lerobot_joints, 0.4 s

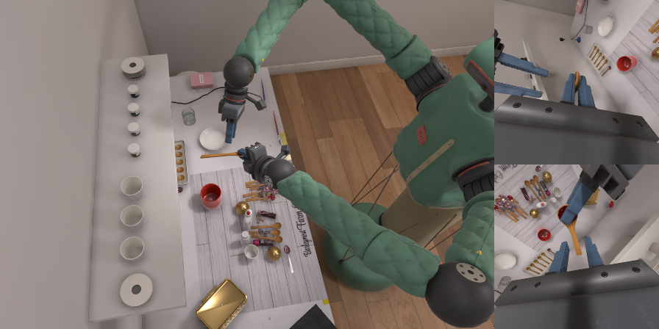R joints 125 38 -116 98 -55 56 -107, 830 -80 1349, 19 44 -88, 35 80 48, 31. L joints 127 33 -128 111 -68 10 -94, 796 -43 1296, 39 -74 -55, -14 55 -83, 7. Torso joints 781. Camera 906 576 2304, -10 -49 -86, -99 16 2
{"right_j1.pos": 125.5, "right_j2.pos": 37.6, "right_j3.pos": -116.5, "right_j4.pos": 98.0, "right_j5.pos": -55.2, "right_j6.pos": 55.6, "right_j7.pos": -107.1, "right_grip.pos": 28, "left_j1.pos": 127.5, "left_j2.pos": 32.5, "left_j3.pos": -127.5, "left_j4.pos": 111.1, "left_j5.pos": -68.4, "left_j6.pos": 10.2, "left_j7.pos": -93.6, "left_grip.pos": 7, "t1.pos": 781.0}

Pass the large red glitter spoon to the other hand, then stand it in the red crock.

{"right_j1.pos": 128.8, "right_j2.pos": 40.0, "right_j3.pos": -114.9, "right_j4.pos": 97.3, "right_j5.pos": -52.7, "right_j6.pos": 60.8, "right_j7.pos": -108.6, "right_grip.pos": 28, "left_j1.pos": 116.8, "left_j2.pos": 31.7, "left_j3.pos": -120.0, "left_j4.pos": 104.6, "left_j5.pos": -56.9, "left_j6.pos": 23.1, "left_j7.pos": -96.5, "left_grip.pos": 0, "t1.pos": 781.3}
